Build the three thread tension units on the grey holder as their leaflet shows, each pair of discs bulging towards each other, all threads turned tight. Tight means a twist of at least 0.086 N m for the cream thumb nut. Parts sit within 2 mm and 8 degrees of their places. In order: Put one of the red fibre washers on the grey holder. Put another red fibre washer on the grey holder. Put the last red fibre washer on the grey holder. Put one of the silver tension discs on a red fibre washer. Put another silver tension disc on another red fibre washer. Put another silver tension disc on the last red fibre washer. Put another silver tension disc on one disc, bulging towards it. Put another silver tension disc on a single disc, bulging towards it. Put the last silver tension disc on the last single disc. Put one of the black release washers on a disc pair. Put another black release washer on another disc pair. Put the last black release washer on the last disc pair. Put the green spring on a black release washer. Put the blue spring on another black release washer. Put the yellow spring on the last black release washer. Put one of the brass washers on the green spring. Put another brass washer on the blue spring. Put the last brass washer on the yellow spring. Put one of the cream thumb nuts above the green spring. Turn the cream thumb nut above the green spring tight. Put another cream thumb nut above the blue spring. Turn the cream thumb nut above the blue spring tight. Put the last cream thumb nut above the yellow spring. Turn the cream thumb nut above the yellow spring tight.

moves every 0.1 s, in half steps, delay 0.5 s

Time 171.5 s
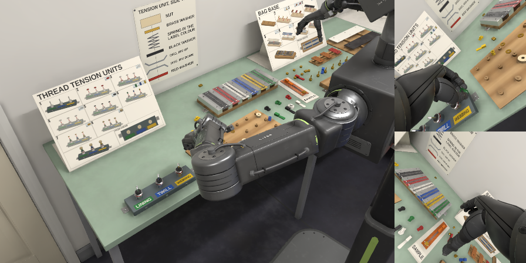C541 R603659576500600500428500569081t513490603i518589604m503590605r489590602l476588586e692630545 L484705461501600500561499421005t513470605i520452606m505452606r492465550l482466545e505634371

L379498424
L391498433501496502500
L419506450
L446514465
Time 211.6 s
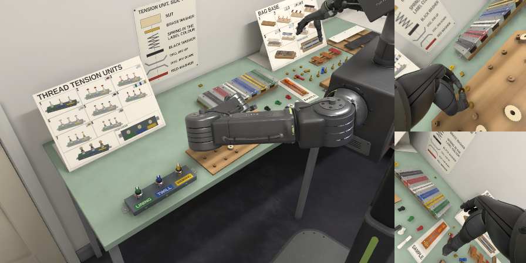C541 R603659576500600500428500569081t513490603i518589604m503590605r489590602l476588586e693629545 L510716503502600502551500414005t514474590i515451592m505463555r492466550l482466545e495643414

L390478390503488497500
L390482390503488497500
L390486390503488495500e527484426
L388490391503488495500e526484437
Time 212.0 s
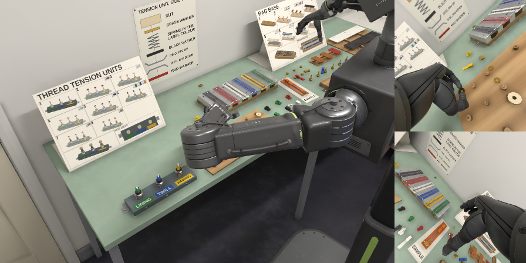C541 R603659576500600500428500569081t513490603i518589604m503590605r489590602l476588586e693630545 L494712487505600504556500417005t514474590i515451592m505463555r492466550l482466545e496638394

L388492391503488495500
L388496391503488497500
L388498391503488497500
L390498392
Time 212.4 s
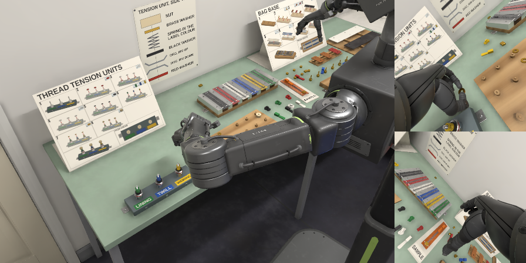C541 R603659576500600500428500569081t513490603i518589604m503590605r489590602l476588586e692630545 L477709470507600506561501421005t514474590i515451592m505463555r492466550l482466545e500635379

L398498398
L410498411
L433508434501498502500
L456514456
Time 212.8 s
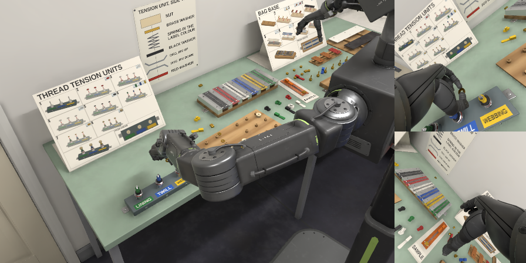C541 R603659576500600500428500569081t513490603i518589604m503590605r489590602l476588586e692629545 L460708453509599508566500425005t514474590i515451592m505463555r492466550l482466545e504634372

L476516476
L490510488t501496499i501505497r500499499l500500499
hold
hold
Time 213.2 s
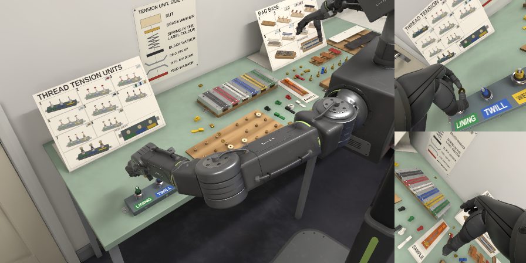C541 R603659576500600500428500569081t513490603i518589604m503590605r489590602l476588586e692629545 L444708438510599509568500427005t514474590i515451592m505463555r492466550l482466545e505636371

hold
hold
L502500499
L502502499
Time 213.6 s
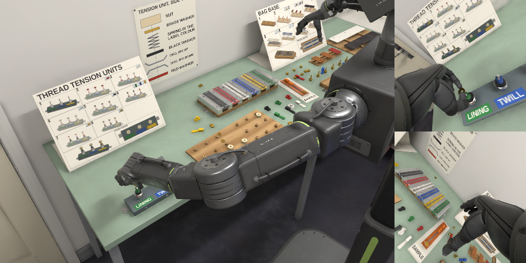C541 R603659576500600500428500569081t513490603i518589604m503590605r489590602l476588586e692629545 L440711434510599509569500427005t514474591i516452592m505463555r492465549l482466545e504637371

L504504499
L504506499
L502508499
L502508499
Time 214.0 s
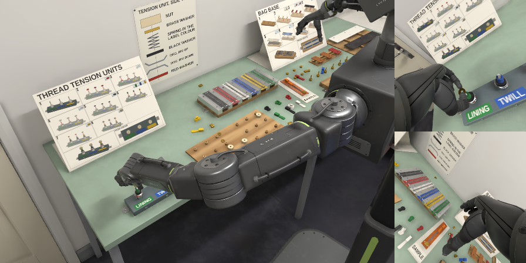C541 R603659576500600500428500569081t513490603i518589604m503590605r489590602l476588586e692629545 L440711434509599509569500427005t515475591i516452591m505463555r492465549l482466544e504637371

L502508499
L502508499
L502510499
L502510499
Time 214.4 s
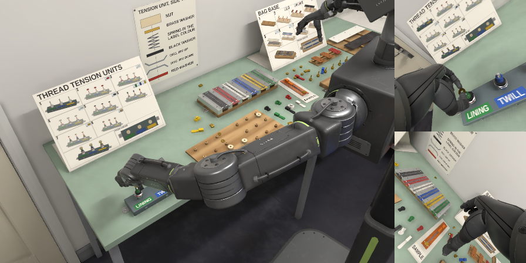C541 R603659576500600500428500569081t513490603i518589604m503590605r489590602l476588586e692629545 L440712434509599509569500427005t515475591i516452591m505463555r492465549l482466544e504637372

L502508499
hold
hold
hold
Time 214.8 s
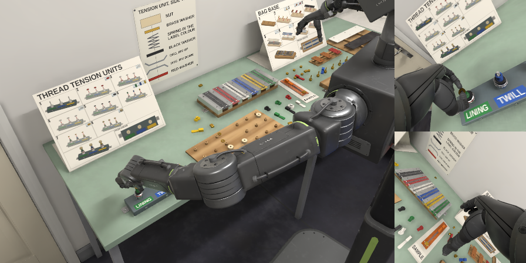C541 R603659576500600500428500569081t513490603i518589604m503590605r489590602l476588586e692629545 L440713434509599509569500427005t515475591i516452591m505463555r492465549l482466544e504637372

Li500503499
Lt500499500i500501500
Lt500501500i500499500
Lt500502500
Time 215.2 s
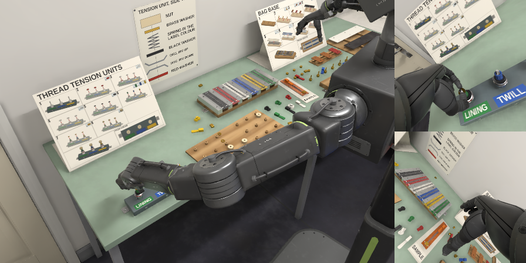C541 R603659576500600500428500569081t513490603i518589604m503590605r489590602l476588586e692629545 L440715434509599509569500427005t515475591i516452591m505463555r492465549l482466544e504638373

Lt500503500i500498500
Lt500505500i499493500m500500503r500500502l500500501
Lt500502499i499493500m500500505
Lt500500499m500500505r500502503l500501504
L502496499m500500504r500502503
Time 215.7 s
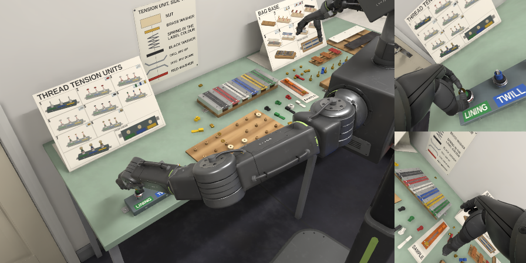C541 R603659576500600500428500569081t513490603i518589604m503590605r489590602l476588586e692629545 L440715434509599509569500427005t515475591i516452591m505463555r492465549l482466544e504638373

L502486499r500502503l501501503
L504472501r500500502l501500502
L513452509m500500501
L524438520500502500500t500501500i500498500r500500501l500500501
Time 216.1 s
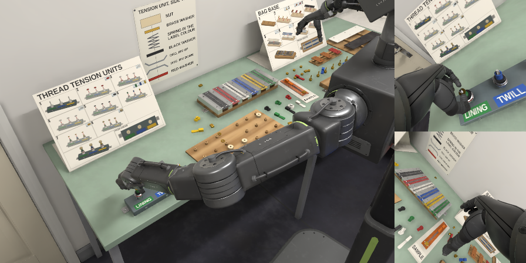C541 R603659576500600500428500569081t513490603i518589604m503590605r489590602l476588586e692629545 L440715434509599509569500427012t515479591i515445591m505463559r492465550l482466545e504638373

L550446544499516502500r500500501l500500501e504480486
L575464566499530502500e501484496
L595484585499542504500e494490508
L605494593499548504500r500499501e490494517
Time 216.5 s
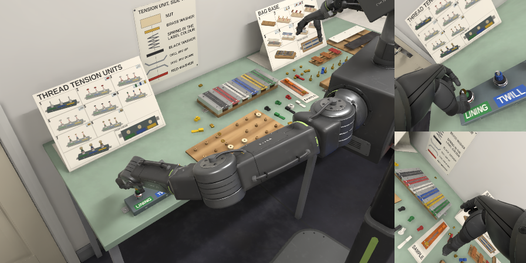C541 R603659576500600500428500569081t513490603i518589604m503590605r489590602l476588586e692629545 L440712434509599509569500427012t515478590i515444592m505463562r492467554l482467549e504637371

L608498596499550504500
L611498597499550504500
L610502595501552504500
L610506595501552504500
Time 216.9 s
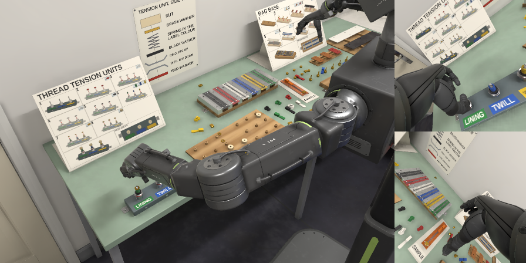C541 R603659576500600500428500569081t513490603i518589604m503590605r489590602l476588586e692630545 L447705441509599508562501422013t515478590i515442592m505463562r492467555l482467550e505634370

L608512596501552504500
L608520596499550504500e472500568
L606528595500550506500e473504579
L605536591500550506500e473508589
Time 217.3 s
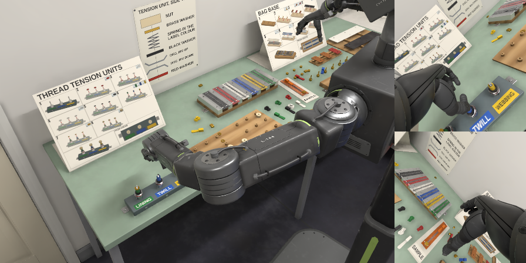C541 R603659576500600500428500569081t513490603i518589604m503590605r489590602l476588586e692629545 L463705456507600505540501408013t515478590i515442592m505463562r492466556l482467550e503634374

L604540589500550506500e477516594
L604544589499550504500e481522601
L604546589499550504500e487530606
L602546589501550504500e493532612
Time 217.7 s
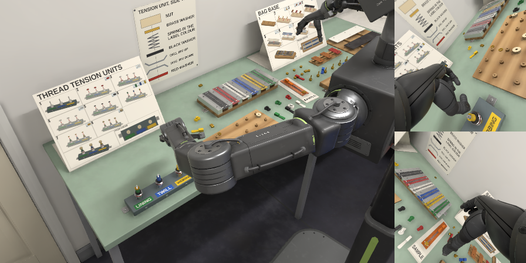C541 R603659576500600500428500569081t513490603i518589604m503590605r489590602l476588586e692630545 L479707471506600503514502401013t515478590i515442592m505463562r492466556l482467550e499634384

L596542583501552504500
L585538571502548506500
L568528556501536504500
L548520538
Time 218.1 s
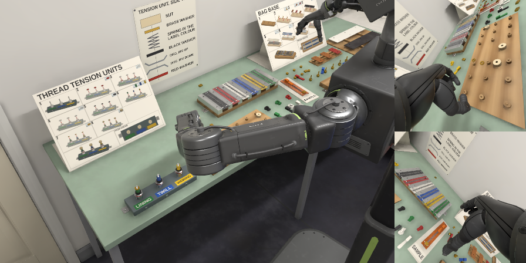C541 R603659576500600500428500569081t513490603i518589604m503590605r489590602l476588586e692630545 L495713485503600500487501401013t515479590i515442592m505463562r492466556l482467550e495637399

L529512523
hold
hold
hold
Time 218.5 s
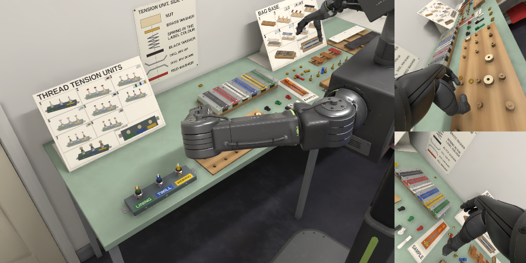C541 R603659576500600500428500569081t513490603i518589604m503590605r489590602l476588586e693629545 L509720499501600500461500408013t515479590i515442592m505463562r492466556l482467550e495642414

hold
hold
hold
L499498496
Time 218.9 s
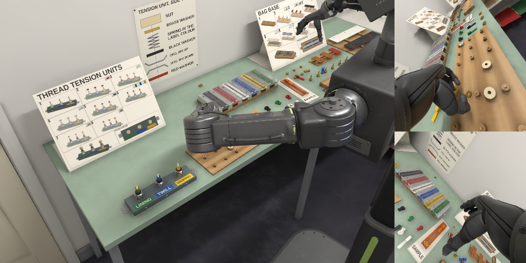C541 R603659576500600500428500569081t513490603i518589604m503590605r489590602l476588586e693629545 L513722503500600500455500410013t515479590i515442592m505463562r492466556l482467550e496644418

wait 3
L501510496
L499522496
L499534498
L499538498
L500534500
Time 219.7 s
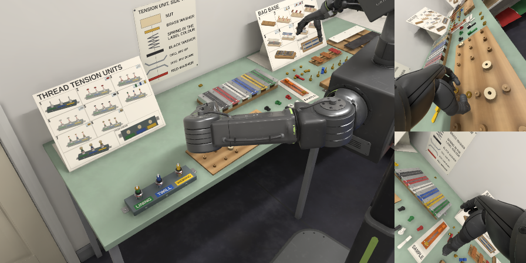C541 R603659576500600500428500569081t513490603i518589604m503590605r489590602l476588586e693629545 L513722503500600500456500410013t515479590i515442592m505463562r492466556l482467550e496644417

L501526498
L501516498
hold
hold
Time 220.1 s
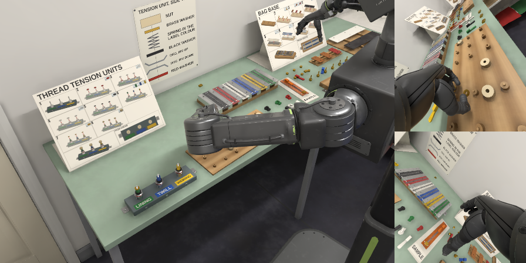C541 R603659576500600500428500569081t513490603i518589604m503590605r489590602l476588586e693629545 L513727503500600500456500410013t515479590i515442592m505463562r492466556l482467550e496647418

Lt500497500i500503500
Lt500495500i500505500
hold
Li500505500
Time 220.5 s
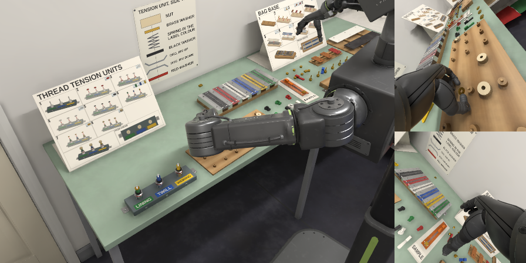C541 R603659576500600500428500569081t513490603i518589604m503590605r489590602l476588586e693629545 L513730503500600500456500410013t515479590i515442591m505463562r492466556l482467550e497649419

Li500504500
Lt500499500i501504500
Lt500498500i501504500
Lt500498500i500504500
Lt500501500i500501500
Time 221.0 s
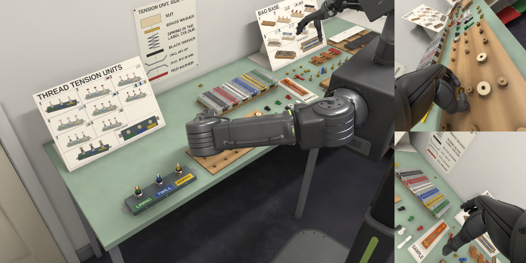C541 R603659576500600500428500569081t513490603i518589604m503590605r489590602l476588586e693629545 L513730503500600500456500410007t515474590i515446591m505463562r492466556l482467550e497649419

Lt500498498i500503498m500500498r499500498l500500498
Lm500500497
Lt501496498i501504499r500500497
Lm500500497l501500498
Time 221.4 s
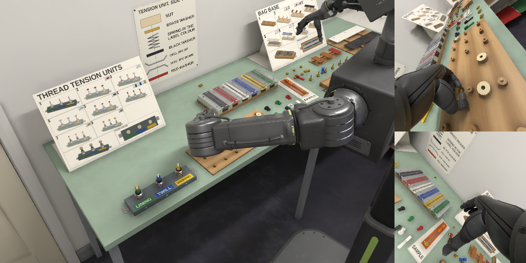C541 R603659576500600500428500569081t513490603i518589604m503590605r489590602l476588586e693629545 L513730503500600500456500410004t515473591i515449591m505463562r492466556l482467550e497649419

Lr500500498
Lm500500497r500500498l500500498
hold
Lm500500498r500500498l500500498
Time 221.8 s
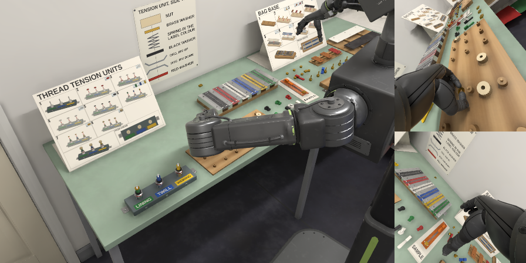C541 R603659576500600500428500569081t513490603i518589604m503590605r489590602l476588586e693629545 L513730503500600500456500410005t514474590i515450591m505463560r491466554l482467549e497649419

hold
L499496498e499494504
L499492498
L501484498
L501474498500498500500m500499499r500499499l500499500
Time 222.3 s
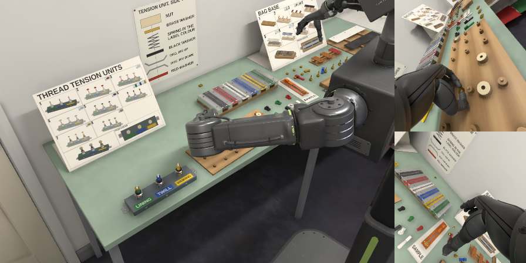C541 R603659576500600500428500569081t513490603i518589604m503590605r489590602l476588586e693629545 L513730503500600500456500410005t515474590i516450591m505463556r492466550l482467545e497649419

L499458496500486500500
L494444493501472498500
L484442480501460496500e489442470
L470446467502454493500e490442457
L450456448500452494500e493456438
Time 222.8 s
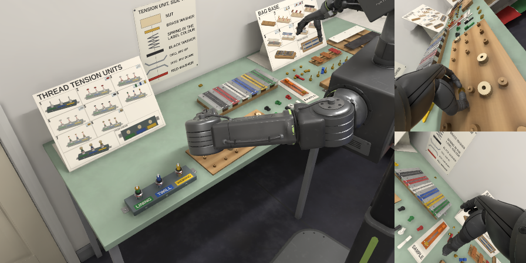C541 R603659576500600500428500569081t513490603i518589604m503590605r489590602l476588586e693629545 L513729503500600500456500410004t515474590i516450592m505463555r492466550l482467545e496647419

L435464431500452494500e497472416
L421468421500450494500e502484404
L415472412500450494500e506484398
L412472411500450494500
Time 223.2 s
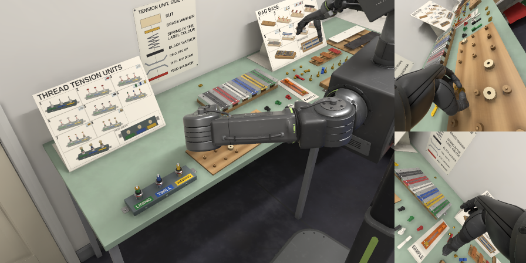C541 R603659576500600500428500569081t513490603i518589604m503590605r489590602l476588586e693629545 L511721501501600500469500405005t515474590i516450592m505462555r492465549l482466545e495639415

L412472409500452494500
L410472411500452494500
L410474409501452496500
L410478409501452496500
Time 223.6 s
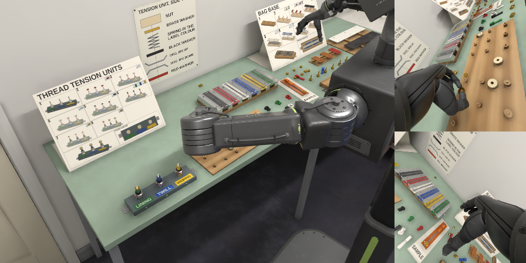C541 R603659576500600500428500569081t513490603i518589604m503590605r489590602l476588586e693629545 L502716491504600502495502400005t515474590i516450592m505462555r492465549l482466545e495635401

L409482407501452496500
L409486407500452494500e526496437
L409490407500450494500e524496447
L410494409500450494500
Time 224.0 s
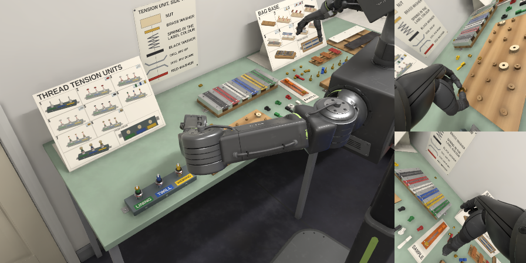C541 R603659576500600500428500569081t513490603i518589604m503590605r489590602l476588586e692630545 L488711478507600504521502402005t515474590i516450592m505462555r492465549l482466545e498634386

L413498413501452496500
L424500422499466498500
L435502433
L453510453
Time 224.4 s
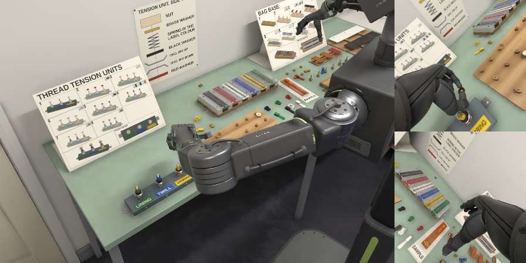C541 R603659576500600500428500569081t513490603i518589604m503590605r489590602l476588586e692630545 L474709464509599506545501411005t515474590i516450592m505462555r492465549l482466545e502634375

L470516469
L487516483
hold
hold
